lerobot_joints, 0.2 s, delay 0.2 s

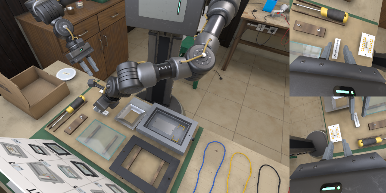R joints 46 63 -44 133 -73 -2 -105, 396 -245 128, 14 56 -82, 97 -24 0, 28. L joints 69 -6 -76 59 -66 -1 -136, 524 -158 57, -12 -56 -82, -98 21 0, 38. Torso joints 716. Base. Camera 938 155 651, -65 -18 -74, -29 96 3
{"right_j1.pos": 45.8, "right_j2.pos": 62.6, "right_j3.pos": -43.7, "right_j4.pos": 133.4, "right_j5.pos": -72.7, "right_j6.pos": -1.6, "right_j7.pos": -105.1, "right_grip.pos": 26, "left_j1.pos": 69.5, "left_j2.pos": -5.7, "left_j3.pos": -76.1, "left_j4.pos": 58.5, "left_j5.pos": -66.3, "left_j6.pos": -1.5, "left_j7.pos": -136.1, "left_grip.pos": 34, "t1.pos": 716.2, "forward.pos": 0.0, "left.pos": 0.0, "turn_left.pos": 0.0}

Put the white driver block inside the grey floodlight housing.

{"right_j1.pos": 45.8, "right_j2.pos": 62.6, "right_j3.pos": -43.7, "right_j4.pos": 133.4, "right_j5.pos": -72.7, "right_j6.pos": -1.6, "right_j7.pos": -105.1, "right_grip.pos": 26, "left_j1.pos": 67.5, "left_j2.pos": -6.3, "left_j3.pos": -78.2, "left_j4.pos": 55.2, "left_j5.pos": -63.4, "left_j6.pos": -0.8, "left_j7.pos": -139.2, "left_grip.pos": 34, "t1.pos": 716.3, "forward.pos": 0.1, "left.pos": 0.0, "turn_left.pos": 0.0}
